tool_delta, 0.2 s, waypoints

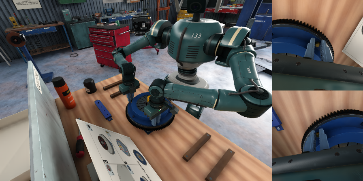R -59 502 575, 1 100 1, 81 -1 59, 11. L 71 506 399, 0 100 -2, -80 -1 -60, 16. Base. Camera 593, -3 60 80, 100 5 0

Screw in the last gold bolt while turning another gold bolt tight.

R501500500500500489510 L500501500500500513484 B500500500
